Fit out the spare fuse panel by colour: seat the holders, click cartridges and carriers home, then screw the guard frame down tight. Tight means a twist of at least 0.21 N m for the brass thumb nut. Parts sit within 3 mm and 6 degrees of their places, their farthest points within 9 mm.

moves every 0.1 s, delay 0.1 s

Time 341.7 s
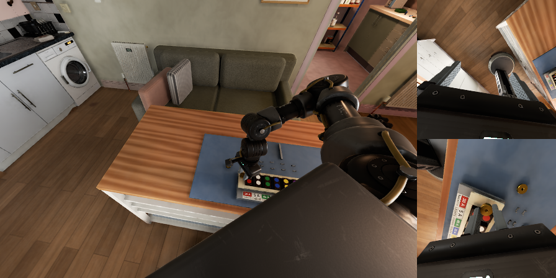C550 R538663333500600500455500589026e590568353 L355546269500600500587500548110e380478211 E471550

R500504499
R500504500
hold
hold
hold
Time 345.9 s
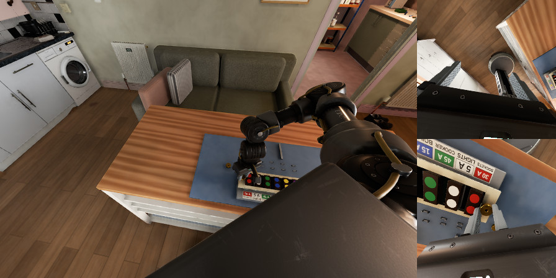C550 R539667333500600500408500460026e591573351 L355546269500600500587500548110e380478211 E471550

hold
hold
R500500500500501500510
R500500500500501500509
hold
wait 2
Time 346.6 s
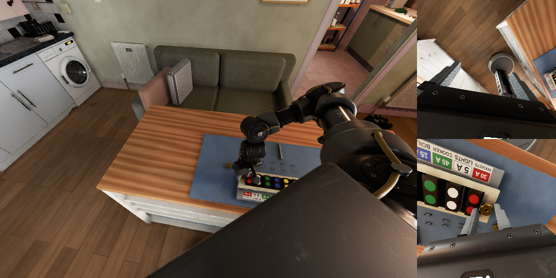C550 R539667333500600500407500462035e591573351 L355546269500600500587500548110e380478211 E471550

hold
R500499500500487500500
R500499500500466500500
R500500500500449500500
R500500500500443500500e499498501
R500500500500442500500
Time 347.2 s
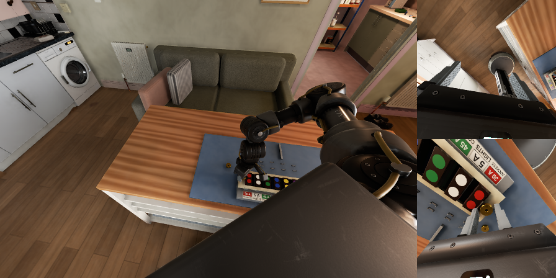C550 R539667333500600500438500422035e591573351 L355546269500600500587500548110e380478211 E471550

R500500500500442500500
R500500500500441500500
R500500500500442500500e499498501
R500500500500443500500
R500500500500442500500
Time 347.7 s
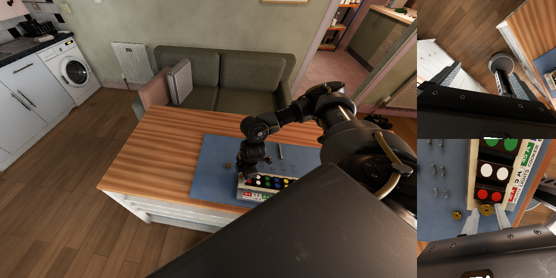C550 R538667333500600500544500410035e591573352 L355546269500600500587500548110e380478211 E471550

R500500500500441500500e500497502
R500500500500442500500
R500499500500443500500
R500499500500442501500
R501500500500441501500
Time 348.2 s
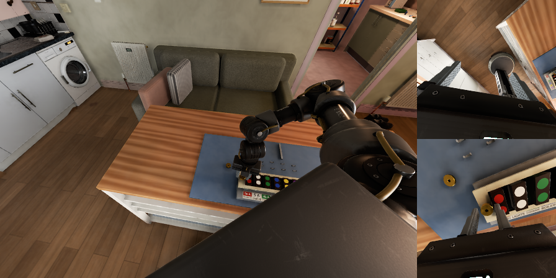C550 R538666333500600500598500481035e590572352 L355546269500600500587500548110e380478211 E471550

R501500499500442500500e499497501
R500500499500443500500
R499500500500442500500
R500500500500442500500
R500500500500442500500e499499501
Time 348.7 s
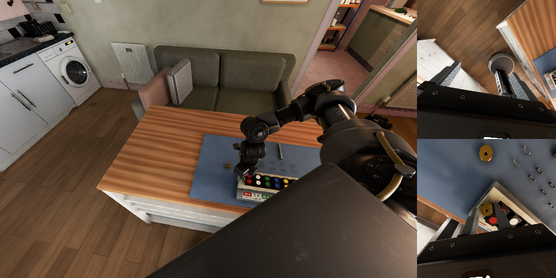C550 R539667333500600500559500581035e590572352 L355546269500600500587500548110e380478211 E471550

R500500500500442500500
R500500500500442500500
R500500500500442501500e500497500
R500500500500442501500
R500499500500442500500
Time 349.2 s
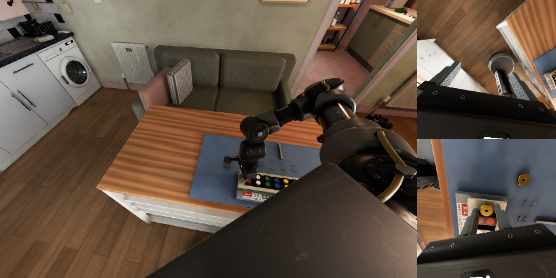C550 R539667333500600500471500596035e590571352 L355546269500600500587500548110e380478211 E471550

R500500500500442500500
R500500500500442500500
R501500500500442500500e499497501
R500500500500454500500
R500500500500476500500
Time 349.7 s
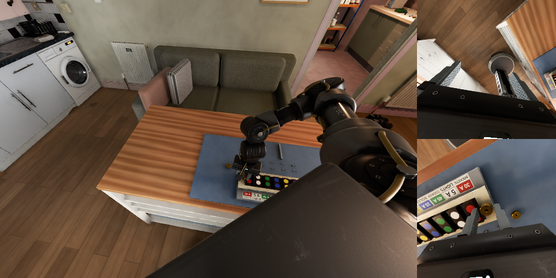C550 R539667333500600500402500520035e589570353 L355546269500600500587500548110e380478211 E471550

hold
hold
hold
R500500500500501500465
hold
R500499500500500500500
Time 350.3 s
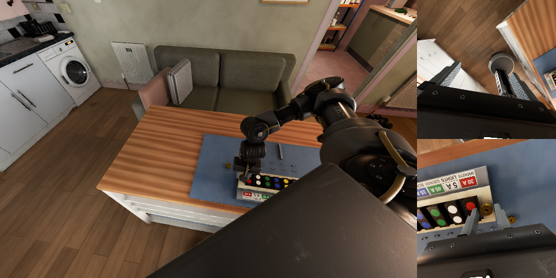C550 R539667333500600500401500514034e589570353 L355546269500600500587500548110e380478211 E471550

hold
hold
hold
R500499500500512500500
R500499500500534500500
R500499500500551500500
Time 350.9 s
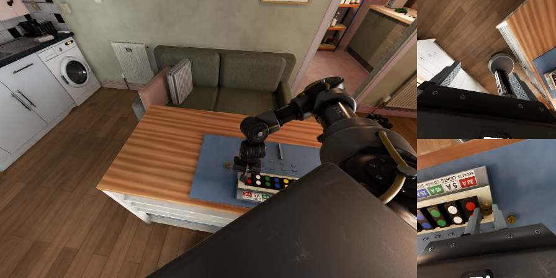C550 R539667333500600500403500525026e590570353 L355546269500600500587500548110e380478211 E471550

R500499500500557500500e500499500
R500499500500558500500
R500499500500558500500
R500499500500558500500
R500499500500558500500e500500500
